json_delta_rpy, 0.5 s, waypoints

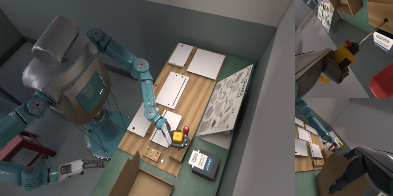R 416 -356 308, 32 28 -91, 68 59 42, 96, tips 15 -12 123, 21 106 124, 4 106 125. L 743 -48 248, 96 28 0, -28 96 0, 0, tips 18 -42 116, 21 -50 116, 6 -36 95. Base. Camera 800 -371 1172, -32 42 -85, 89 45 -11

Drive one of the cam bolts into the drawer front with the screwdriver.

{"right": {"position": {"x": -0.2, "y": 0.0, "z": -0.1}, "thumb": {"thumb_x": -0.1, "thumb_y": 0.1, "thumb_z": 0.0}, "index": {"index_x": 0.0, "index_y": -0.1, "index_z": 0.0}, "middle": {"middle_x": 0.0, "middle_y": -0.1, "middle_z": 0.0}}, "left": {"position": {"x": -42.1, "y": -14.3, "z": 26.2}, "rotation": {"roll": -0.5, "pitch": 0.2, "yaw": -0.4}, "thumb": {"thumb_x": 5.0, "thumb_y": -34.0, "thumb_z": -29.0}, "index": {"index_x": -0.8, "index_y": 15.1, "index_z": -12.0}, "middle": {"middle_x": 0.9, "middle_y": 8.0, "middle_z": -15.0}}, "base": {"forward": 0.0, "left": 0.1, "turn_left": 0.0}}
